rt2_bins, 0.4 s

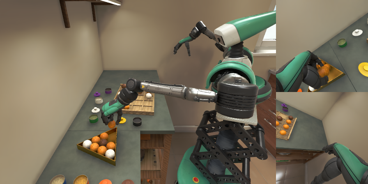R 420 -209 250, 0 0 -100, 100 0 0, 96, tips 15 -12 123, 21 106 124, 4 106 125, -13 107 122, -28 104 102. L 465 581 98, 4 3 -100, -80 -60 -5, 20, tips 15 -22 124, 15 -69 125, 7 -44 68, -10 -41 61, -21 -40 55. Camera 69 963 544, 48 -74 -47, -84 -54 -1

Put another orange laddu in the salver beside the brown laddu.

0 128 128 128 128 128 128 0 128 128 128 128 128 128 128 128 128 128 128 128 128 128 128 119 142 114 129 129 130 243 128 128 128 128 128 128 128 128 127 128 128 128 128 128 127
